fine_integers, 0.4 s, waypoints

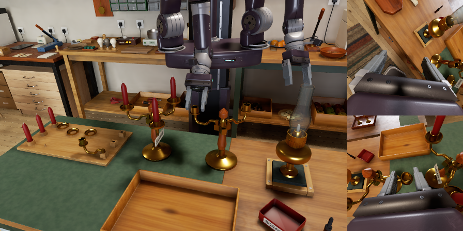R 434 -86 208, 74 -16 -65, -20 -98 1, 45. L 301 313 235, 55 5 -83, 43 -87 24, 94. Base. Camera 1247 -93 633, -87 -8 -49, -6 100 -5
43389,-8566,20849,27561,-2770,12712,4476,30070,31338,23529,28135,7551,8679,9400,0,0,0

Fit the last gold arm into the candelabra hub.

43558,-9987,27239,28037,-2784,11734,4476,30039,31347,23541,28143,7547,8698,9400,-2,-8,-1
